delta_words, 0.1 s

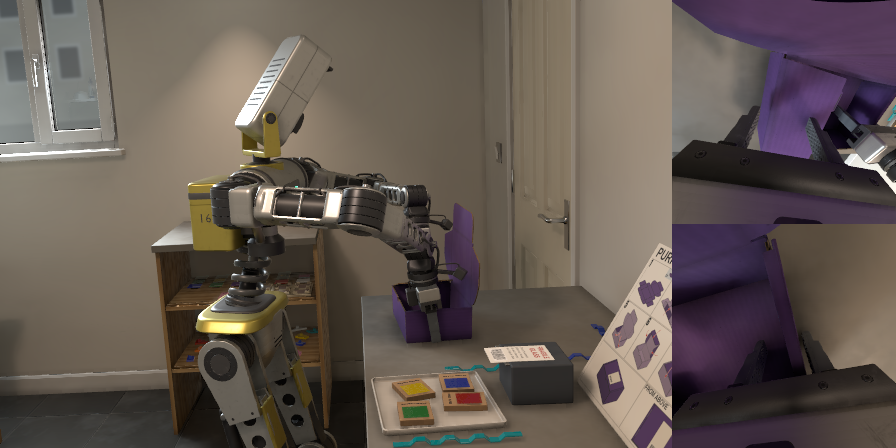R 193 550 1581, 14 99 2, 3 1 -100, 49. L 192 470 1781, 2 96 -28, 7 -29 -96, 65. Base. Camera 565, -1 18 98, 100 6 0

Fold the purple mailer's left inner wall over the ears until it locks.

R down 12 tipnear 1 open 1 L right 2 down 23 near 12 tipaway 6 open 3 B500500500
